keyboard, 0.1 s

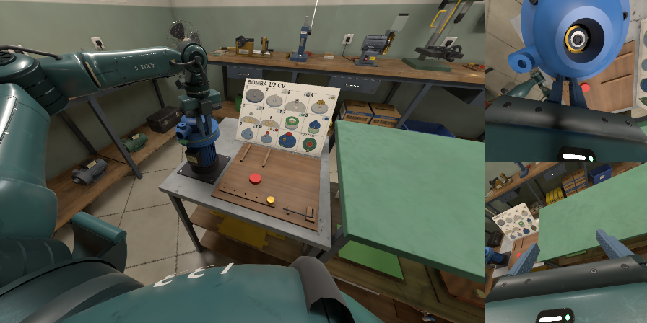R 535 13 -84, 26 50 82, 92 14 -38, 110. L -121 286 458, 1 100 -1, 82 -1 57, 14. Base. Head 20 42. Camera 496, 0 68 74, 100 0 0

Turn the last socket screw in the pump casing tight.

L> d1 w2 q13
